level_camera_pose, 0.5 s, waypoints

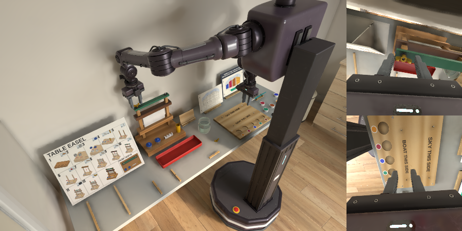R 401 865 1078, 1 100 1, -57 0 82, 28. L -252 731 943, 0 100 0, 74 0 68, 46. Base. Camera 1797, -4 66 75, 100 7 0
R600716520501600501443500582028 L437683486500600500574500568046 B500500500

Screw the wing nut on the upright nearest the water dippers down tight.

R600716520500600500443500582028 L437683485500600500501500600018
